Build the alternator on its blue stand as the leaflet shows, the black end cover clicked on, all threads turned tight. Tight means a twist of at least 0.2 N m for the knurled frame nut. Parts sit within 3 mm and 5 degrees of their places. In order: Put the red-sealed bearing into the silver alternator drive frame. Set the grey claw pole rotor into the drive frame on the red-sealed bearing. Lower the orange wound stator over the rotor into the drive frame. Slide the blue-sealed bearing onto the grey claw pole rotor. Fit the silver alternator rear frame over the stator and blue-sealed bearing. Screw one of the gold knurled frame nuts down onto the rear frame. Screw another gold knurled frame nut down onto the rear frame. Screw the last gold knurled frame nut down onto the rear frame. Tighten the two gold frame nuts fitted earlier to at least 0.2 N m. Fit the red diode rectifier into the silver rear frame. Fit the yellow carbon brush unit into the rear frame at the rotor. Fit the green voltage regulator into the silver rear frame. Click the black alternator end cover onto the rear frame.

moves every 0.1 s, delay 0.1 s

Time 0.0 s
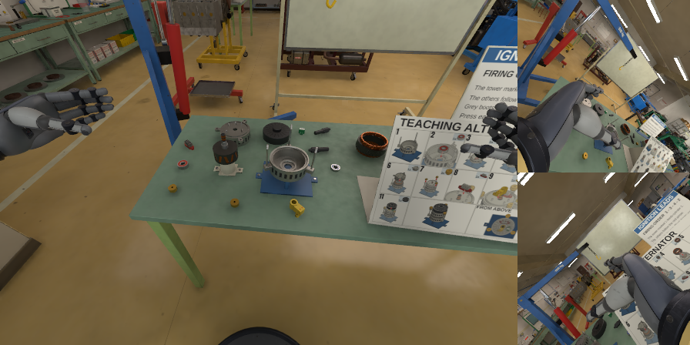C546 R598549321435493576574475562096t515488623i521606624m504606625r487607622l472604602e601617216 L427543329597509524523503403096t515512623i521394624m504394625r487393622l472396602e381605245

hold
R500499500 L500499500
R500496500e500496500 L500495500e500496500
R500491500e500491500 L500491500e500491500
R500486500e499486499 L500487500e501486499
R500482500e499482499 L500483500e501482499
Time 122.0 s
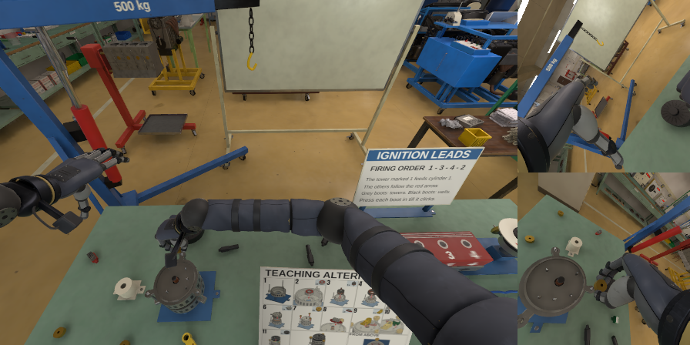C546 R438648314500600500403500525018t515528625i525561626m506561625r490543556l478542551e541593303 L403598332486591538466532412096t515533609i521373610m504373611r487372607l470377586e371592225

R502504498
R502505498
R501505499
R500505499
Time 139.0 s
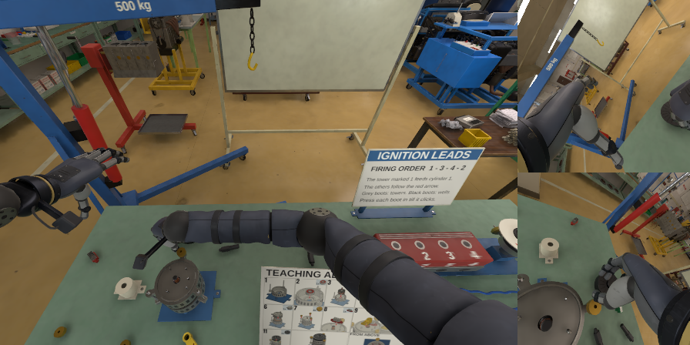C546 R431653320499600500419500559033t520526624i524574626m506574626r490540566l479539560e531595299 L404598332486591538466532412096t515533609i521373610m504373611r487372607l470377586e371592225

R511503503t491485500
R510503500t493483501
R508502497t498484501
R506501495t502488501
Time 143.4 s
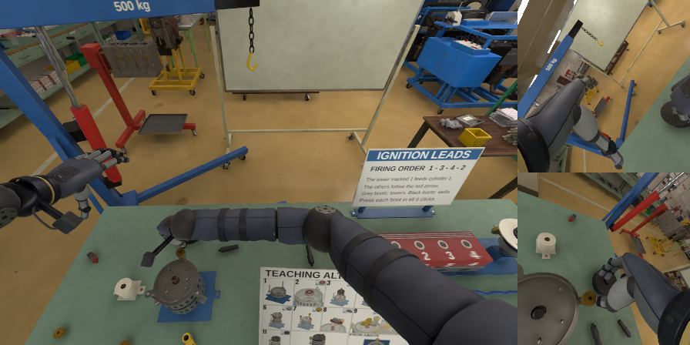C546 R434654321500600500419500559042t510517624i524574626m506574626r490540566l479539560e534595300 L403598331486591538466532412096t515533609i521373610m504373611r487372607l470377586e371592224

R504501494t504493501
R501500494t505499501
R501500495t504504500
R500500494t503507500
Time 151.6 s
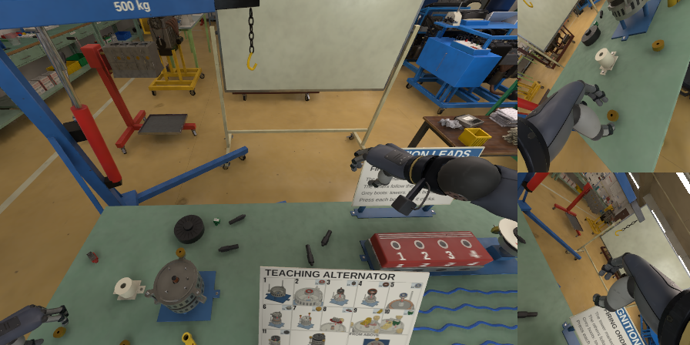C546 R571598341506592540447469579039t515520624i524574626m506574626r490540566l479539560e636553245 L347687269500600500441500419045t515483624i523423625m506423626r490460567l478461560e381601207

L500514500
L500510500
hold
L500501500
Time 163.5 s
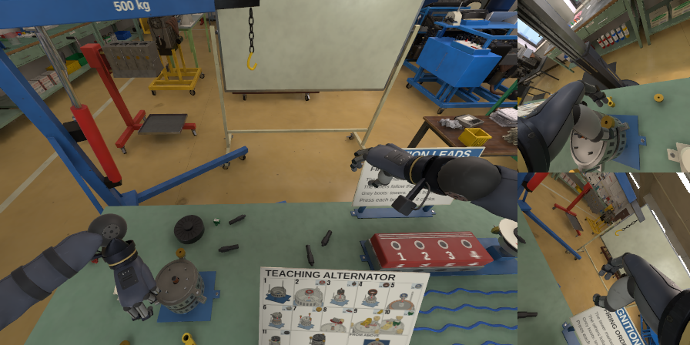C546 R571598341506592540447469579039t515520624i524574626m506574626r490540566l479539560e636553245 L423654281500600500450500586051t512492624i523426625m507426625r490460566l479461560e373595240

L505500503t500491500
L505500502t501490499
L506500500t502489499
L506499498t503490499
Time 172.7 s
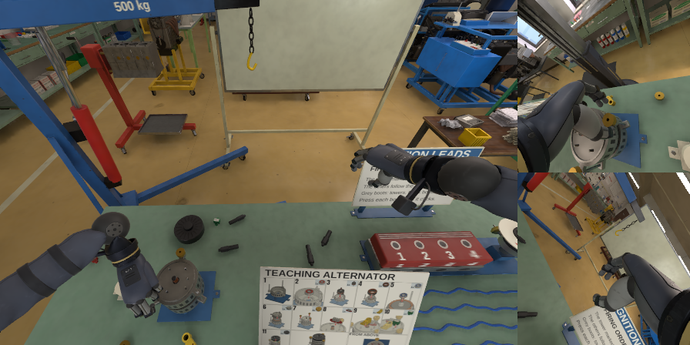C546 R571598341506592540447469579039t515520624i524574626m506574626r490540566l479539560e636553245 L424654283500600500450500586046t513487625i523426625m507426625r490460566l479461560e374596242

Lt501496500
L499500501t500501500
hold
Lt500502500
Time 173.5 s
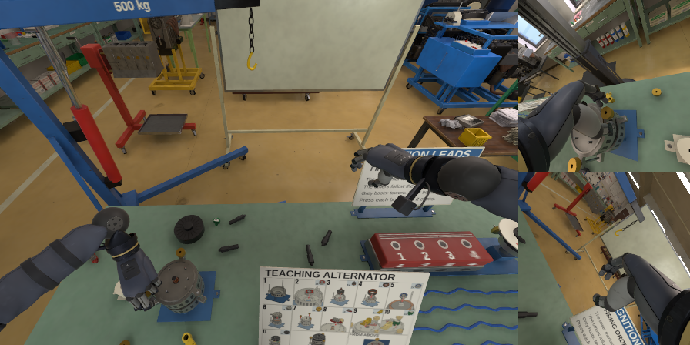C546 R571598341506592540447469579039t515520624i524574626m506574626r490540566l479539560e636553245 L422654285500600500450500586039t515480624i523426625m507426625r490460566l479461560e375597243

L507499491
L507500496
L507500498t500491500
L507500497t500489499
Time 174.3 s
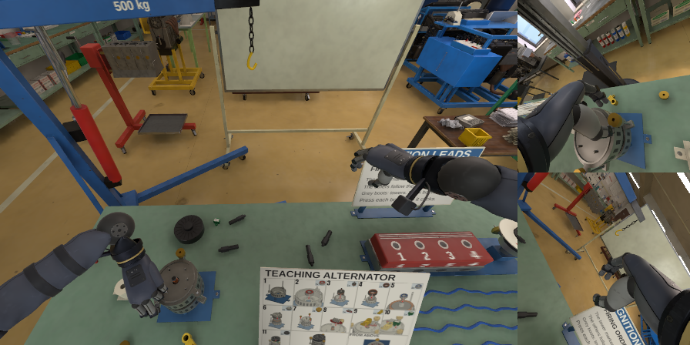C546 R571598341506592540447469579039t515520624i524574626m506574626r490540566l479539560e636553245 L427654282500600500450500586046t512487625i523426625m507426625r490460566l479461560e375598241

L501500492t506486498
L499500492t508489499
L497500493t508494499
L496501494t508499500
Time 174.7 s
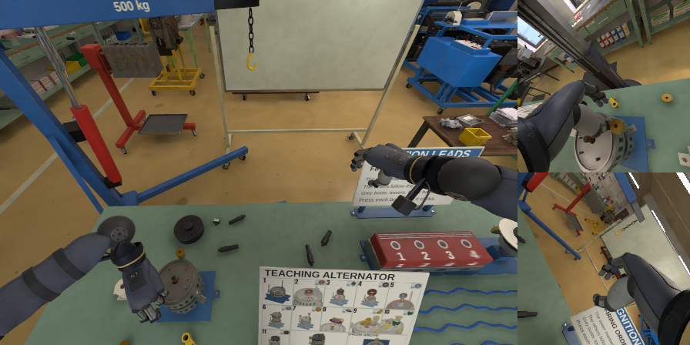C546 R571598341506592540447469579039t515520624i524574626m506574626r490540566l479539560e636553245 L428654280500600500450500587029t512470623i523426625m507426625r490460566l479461560e374597241

L495501496t507504501
L495501497t504507502
L495500498t503510502
L494501499t502511502
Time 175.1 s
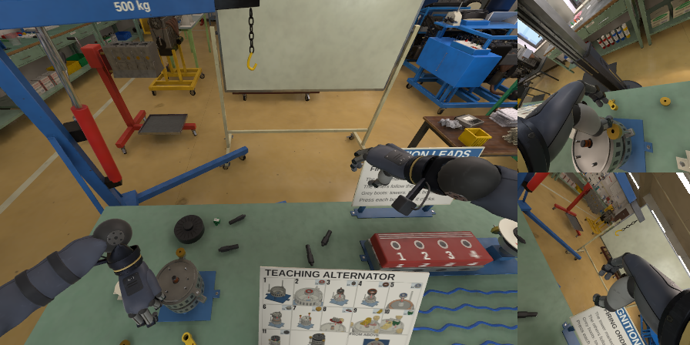C546 R571598341506592540447469579039t515520624i524574626m506574626r490540566l479539560e636553245 L427654278500600500450500587028t517469623i523426625m507426625r490460566l479461560e373596239

L493501501t501512502
L492501503t500514502
L492501504t499515502
L493501506t498517502
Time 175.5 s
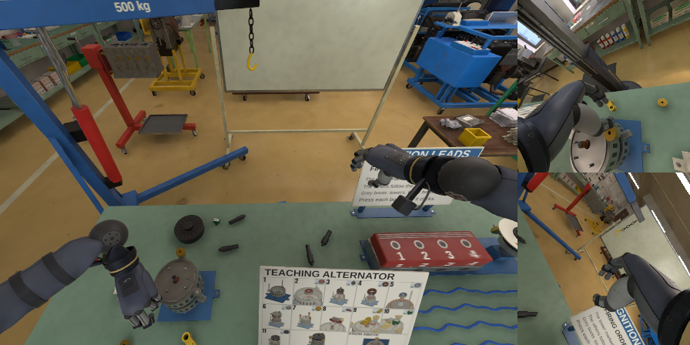C546 R571598341506592540447469579039t515520624i524574626m506574626r490540566l479539560e636553246 L425654278500600500450500587031t519472623i523426625m507426625r490460566l479461560e372594239

L495501508t496518501
L497501509t494518501
L499501510t491517500
L501501509t490511500
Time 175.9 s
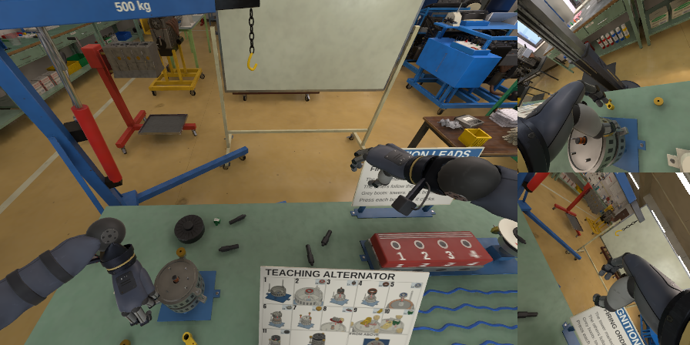C546 R571598341506592540447469579039t515520624i524574626m506574626r490540566l479539560e637553246 L423654279500600500449500586044t521485625i523426625m507426625r490460566l479461560e372594239

L503500507t490504499
L504500505t493498499
L503500504t497494500
L503500503t499492500
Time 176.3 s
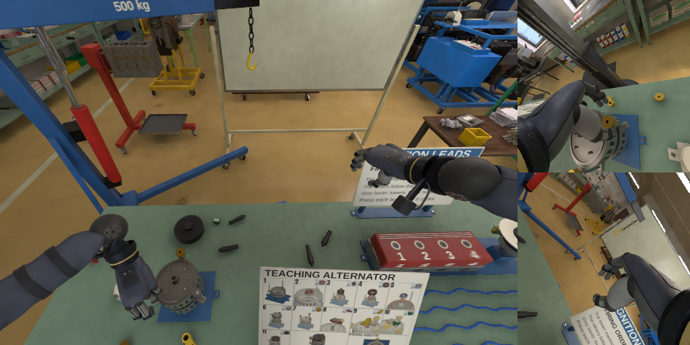C546 R571598341506592540447469579039t515520624i524574626m506574626r490540566l479539560e636553245 L423654282500600500450500586051t511492624i523426625m507426625r490460566l479461560e373595240

L504500502t501491500
L506500501t501490500
L506500500t502489500
L506499498t503489500
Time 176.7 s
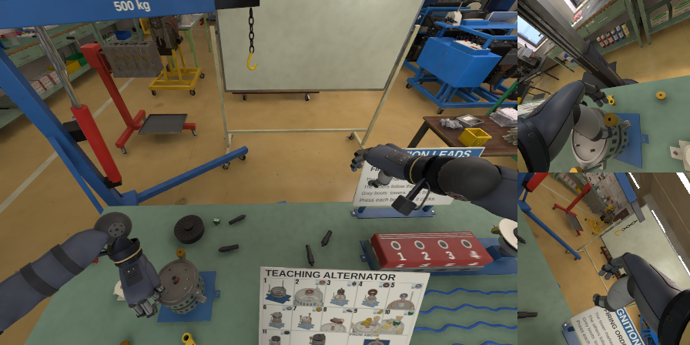C546 R571598341506592540447469579039t515520624i524574626m506574626r490540566l479539560e637553245 L425654283500600500450500586047t511488624i523426625m507426625r490460566l479461560e374597241

L506499496t503488499
L505500495t504488499
L504500494t504487499
L503500492t506487499
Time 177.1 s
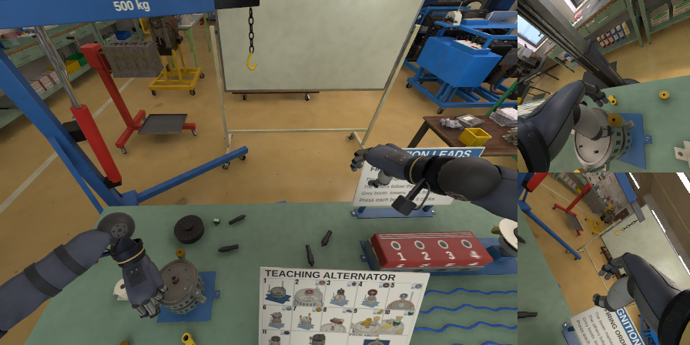C546 R571598341506592540447469579039t515520624i524574626m506574626r490540566l479539560e636553245 L427654282500600500450500586044t511485624i523426625m507426625r490460566l479461560e375598242

L501500491t507487499
L499500491t508489499
L497500493t507494499
L496501494t508497499
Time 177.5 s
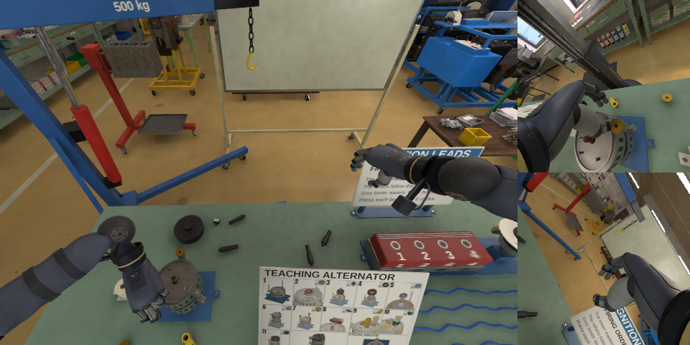C546 R571598341506592540447469579039t515520624i524574626m506574626r490540566l479539560e636553245 L428654280500600500450500587033t512474624i523426625m507426625r490460566l479461560e374597241

L494500495t508500500
L494500496t506504501
L494500498t503507501
L493501499t502509502
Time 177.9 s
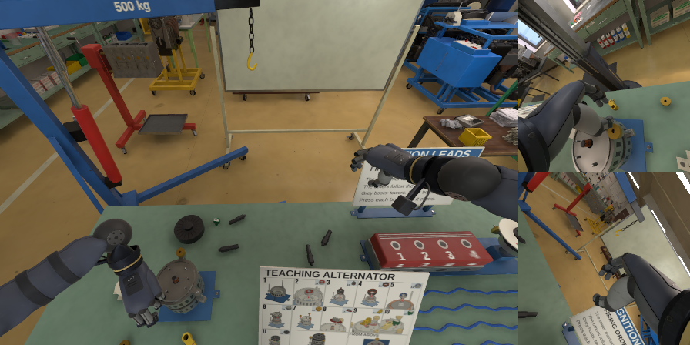C546 R571598341506592540447469579039t515520624i524574626m506574626r490540566l479539560e636553245 L427654278500600500450500587029t518470623i523426625m507426625r490460566l479461560e373596239

L492501501t501511502
L492501502t500513502
L493501504t500515502
L493501505t498516502
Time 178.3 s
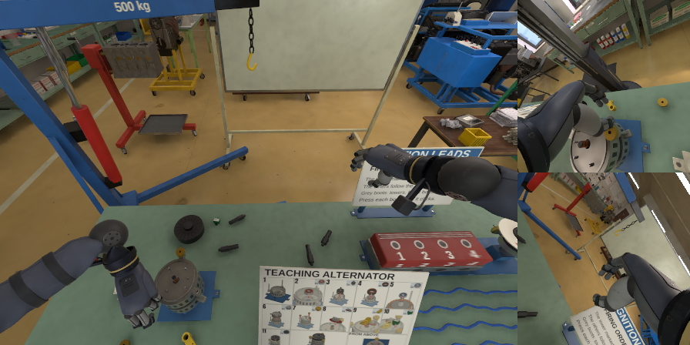C546 R571598341506592540447469579039t515520624i524574626m506574626r490540566l479539560e636553246 L425654278500600500450500587030t519471623i523426625m507426625r490460566l479461560e372594239

L494502507t497518502
L495502509t495519501
L497502510t494520501
L498502511t492521501
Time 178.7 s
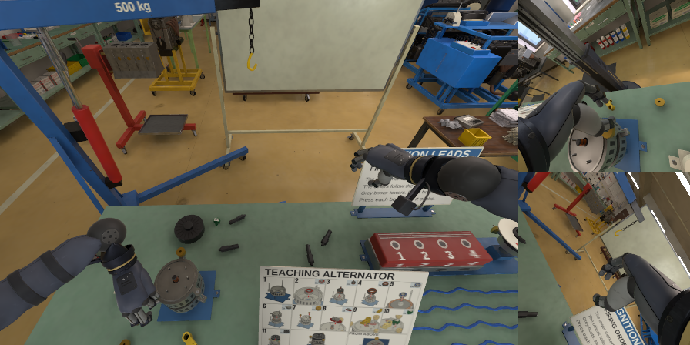C546 R571598341506592540447469579039t515520624i524574626m506574626r490540566l479539560e636553246 L423654279500600499450500586033t522474623i523426625m507426625r490460566l479461560e372594239

L501501511t489518501
L503501510t487514500
L505500506t490504499
L502500505t499493500
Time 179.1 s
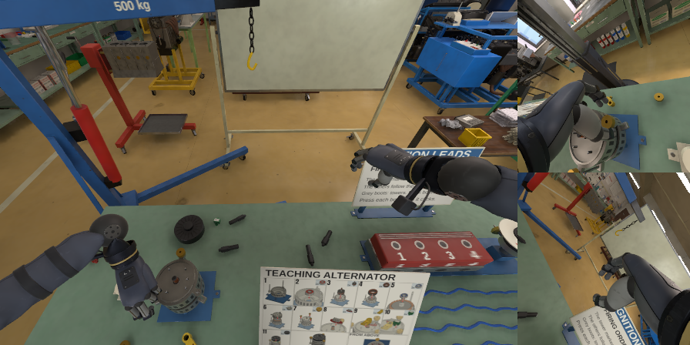C546 R571598341506592540447469579039t515520624i524574626m506574626r490540566l479539560e636553245 L424654281500600500450500586053t512494625i523426625m507426625r490460566l479461560e373595240

L496499510t504488500
L492500514t505488500
L494500510
hold
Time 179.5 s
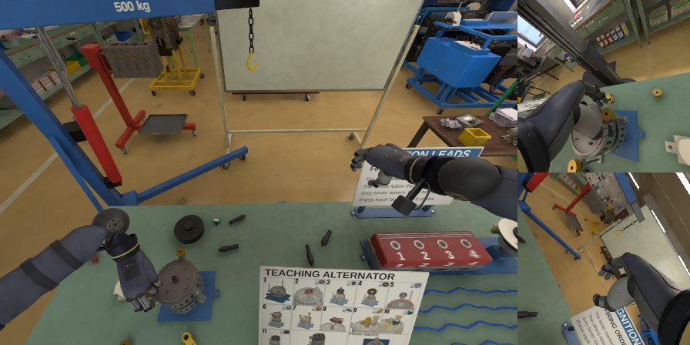C546 R571598341506592540447469579039t515520624i524574626m506574626r490540566l479539560e636553246 L422654286500600500450500586041t514482624i523426625m507426625r490460566l479461560e374596243

hold
hold
hold
hold
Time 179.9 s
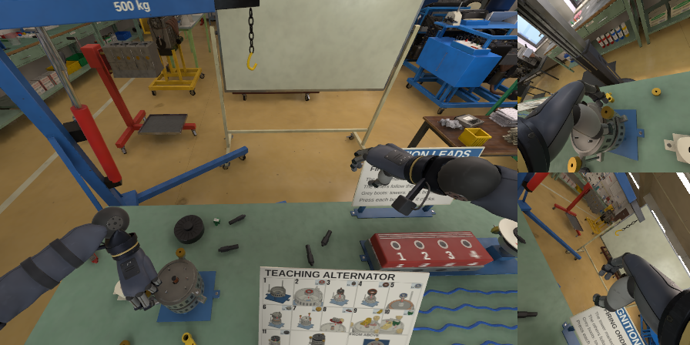C546 R571598341506592540447469579039t515520624i524574626m506574626r490540566l479539560e636553245 L422654286500600500450500586040t515481624i523426625m507426625r490460566l479461560e374597244

L499501500
hold
hold
hold
L500493499t500501500i500499500m500499500
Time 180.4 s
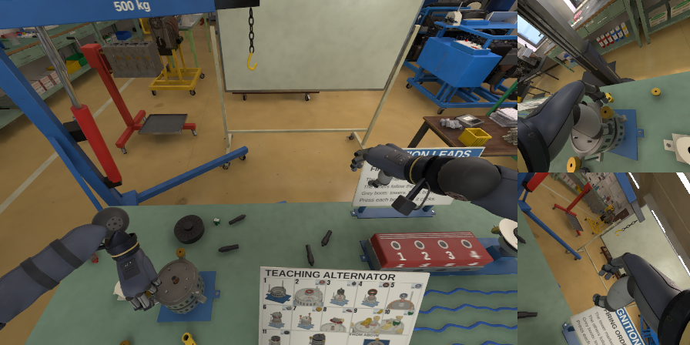C546 R571598341506592540447469579039t515520624i524574626m506574626r490540566l479539560e636553245 L422654286500600500450500586040t515481624i523426625m507426625r490460566l479461560e374596243

L500487499e494490502
L499481500e491485504
L500479500e493486504
L500486500
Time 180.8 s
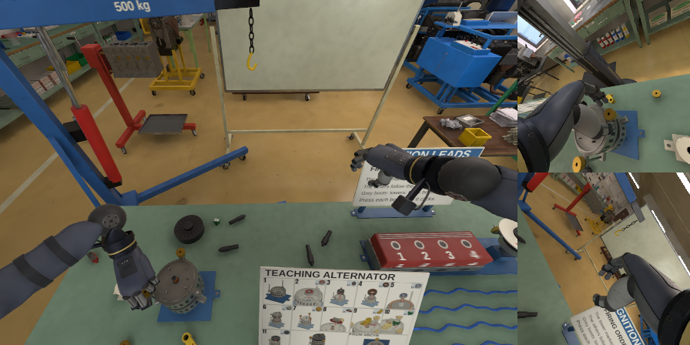C546 R571598341506592540447469579039t515520624i524574626m506574626r490540566l479539560e636553245 L422651286500600500450500586041t515481624i523425625m507425625r490460566l479461560e372593244

hold
L500500500
hold
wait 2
L488500503500497500500t500502500i500498500m500498500
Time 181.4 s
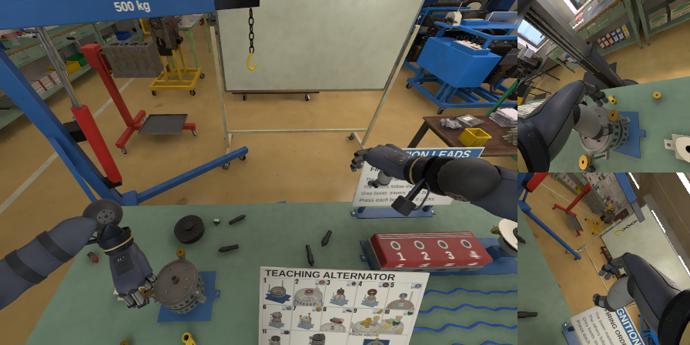C546 R571598341506592540447469579039t515520624i524574626m506574626r490540566l479539560e636553245 L422646286500600500450500586041t515482624i523425625m507425625r490460566l479461560e371591245

L474500507500493500500
L462500509500490500500
L455500509500488500500
L455500504500485500500
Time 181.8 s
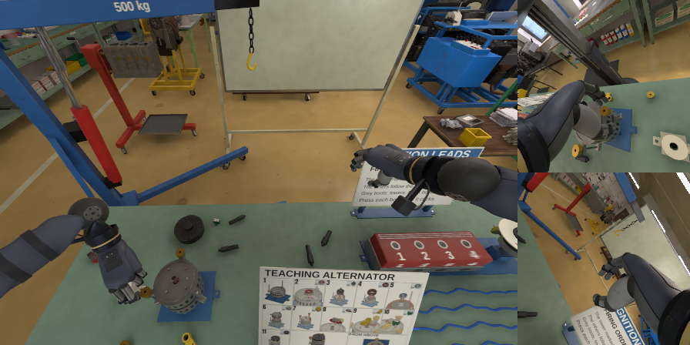C546 R571598341506592540447469579039t515520624i524574626m506574626r490540566l479539560e636553245 L412646289500600500442500582045t515483624i523423625m507423625r490460566l479461560e368587242

L459500495500483500500
L469500484500482500500
L479501476500482501500
L490510470500484501500
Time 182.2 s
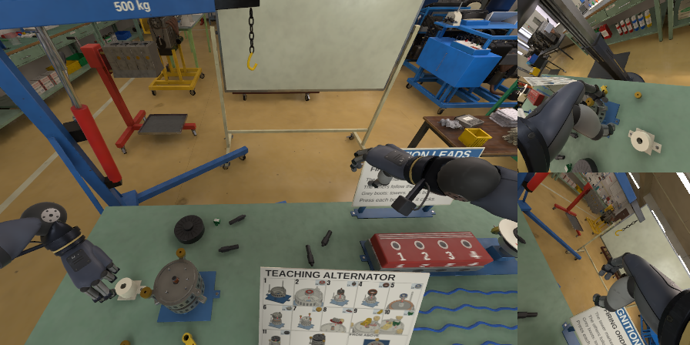C546 R571598341506592540447469579039t515520624i524574626m506574626r490540566l479539560e636553245 L396646287501600499424501565045t515483624i523423625m507423625r490460566l479461560e363574235

L499522468501486500500
L506534470501489500500
L509541474500491500500
L511545476500493499500
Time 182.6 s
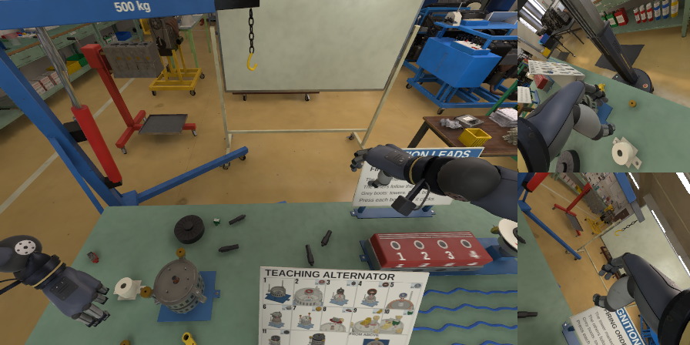C546 R571598341506592540447469579039t515520624i524574626m506574626r490540566l479539560e636553245 L394655274499600500412499548045t515483624i523423625m507423625r490460566l479461560e360557231

L511545476500494499500
L511541478500494500500
L510536480500495500500
L506529487
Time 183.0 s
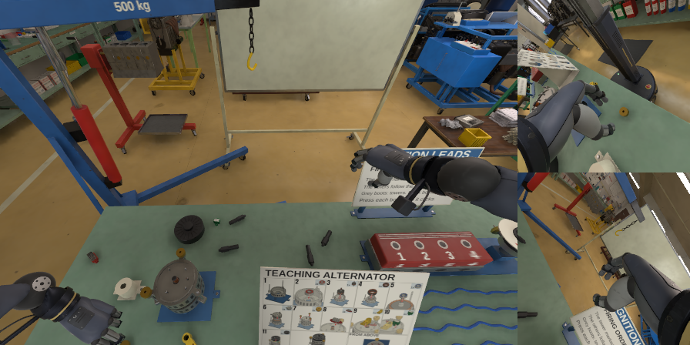C546 R571598341506592540447469579039t515520624i524574626m506574626r490540566l479539560e637553245 L398674264500600500408501539045t515483624i523423625m507423625r490460566l479461560e362569227

L503522493500498500500
L501512498
hold
hold
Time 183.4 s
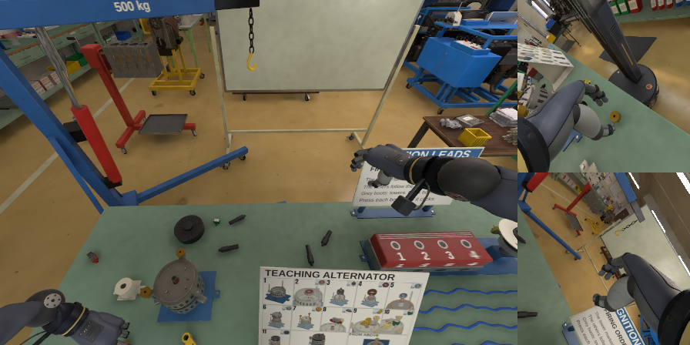C546 R571598341506592540447469579039t515520624i524574626m506574626r490540566l479539560e636553245 L400683260500600500407501536045t515483624i523423625m507423625r490460566l479461560e364576224

hold
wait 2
L500500501
hold
hold
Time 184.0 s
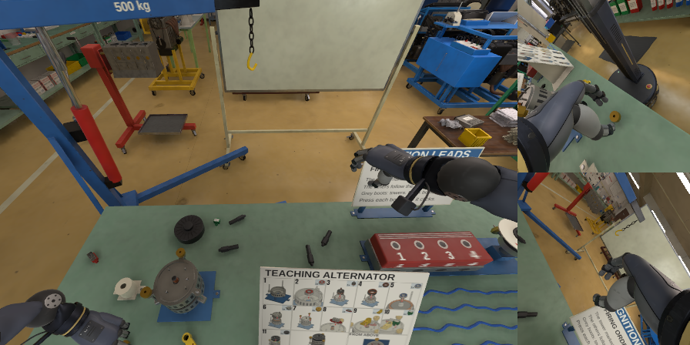C546 R571598341506592540447469579039t515520624i524574626m506574626r490540566l479539560e636553245 L400683261500600500407500536045t515483624i523423625m507423625r490460566l479461560e364577224

hold
L501508500
L501516500
L500520500501500501500
